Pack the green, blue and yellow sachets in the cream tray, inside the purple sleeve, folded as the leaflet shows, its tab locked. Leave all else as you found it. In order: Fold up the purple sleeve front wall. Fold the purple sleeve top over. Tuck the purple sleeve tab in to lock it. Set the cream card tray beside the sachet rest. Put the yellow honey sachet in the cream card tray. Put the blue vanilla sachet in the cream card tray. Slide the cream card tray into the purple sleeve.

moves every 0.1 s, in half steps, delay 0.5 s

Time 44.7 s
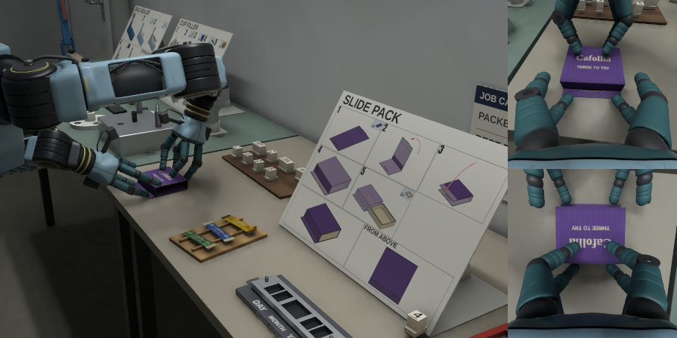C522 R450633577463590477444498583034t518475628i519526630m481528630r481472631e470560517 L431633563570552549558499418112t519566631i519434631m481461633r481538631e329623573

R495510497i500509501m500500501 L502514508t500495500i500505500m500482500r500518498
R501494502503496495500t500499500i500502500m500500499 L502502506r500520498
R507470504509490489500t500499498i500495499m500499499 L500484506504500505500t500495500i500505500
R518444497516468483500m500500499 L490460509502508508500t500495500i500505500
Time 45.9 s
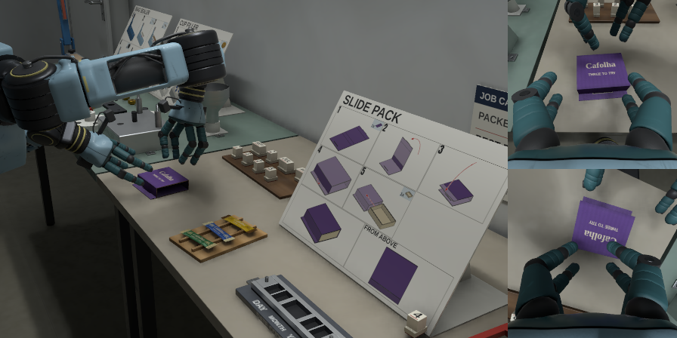C522 R453621573484597479414497551039t519473630i519528631m481529632r481472631e472551510 L425623570570562534542503409096t519557632i519445632m481448632r481552632e324619584

R438492460516384506500e508498470 L420464587526606557500
R440492462513386509500e506498473 L423472577531606555500t500501500r500502500e520402546
R440492462511386509500e505500475 L424476575533606555500e513384544
R440494462509386510500e504504480 L423478576535610548500e498374540
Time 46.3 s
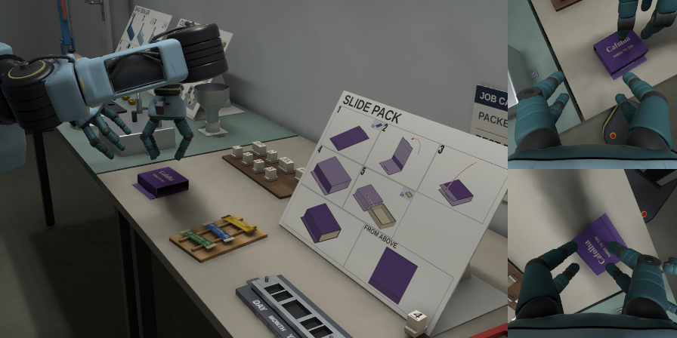C522 R445618567499599486401497487039t519473630i519528631m481528631r481472631e473549505 L412615589557582501490508401089t519553631i519449632m481449632r481551632e313603602

R441492463507388508500e504504486 L418478581533612540500e476382532
R456494473504418507500e502502493 L414478582530616529500e456406522
R475496485501454504500 L410480583524618518500e438438510
L410480583517620509500
